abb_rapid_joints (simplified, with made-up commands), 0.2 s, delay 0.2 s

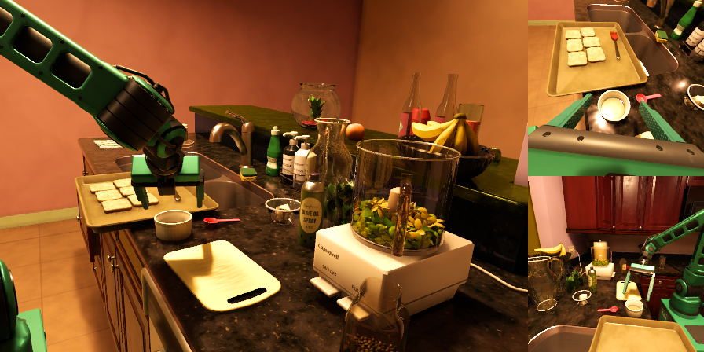R joints 84 -17 57 139 -70 24 -47, 641 114 91, 30 63 -71, 91 -42 1, 110. Camera 348 -684 394, 54 79 -27, 83 -56 4
MoveAbsJ [84.2,-16.6,57.1,139.3,-69.7,24.3,-47.4], v10, fine, tool0;
g_MoveTo 110.0;

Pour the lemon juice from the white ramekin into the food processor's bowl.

MoveAbsJ [84.5,-15.5,58.5,140.2,-68.7,23.6,-47.8], v30, fine, tool0;
